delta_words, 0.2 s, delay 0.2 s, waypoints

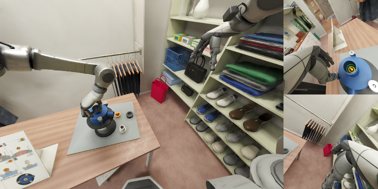R 260 173 400, 0 100 0, -13 0 99, 104, tips 9 -10 133, 25 112 135, 7 113 135, -11 113 131. L -257 427 316, 0 100 0, 76 0 65, 28, tips 15 -28 134, 26 -73 135, 7 -73 135, -11 -44 71. Base. Camera 700, 0 68 73, 100 0 0

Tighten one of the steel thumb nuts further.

R right 0 tipaway 0 L left 16 away 9 ccw 17 open 1t500500500i501499500m500499500r500500500 B500500500
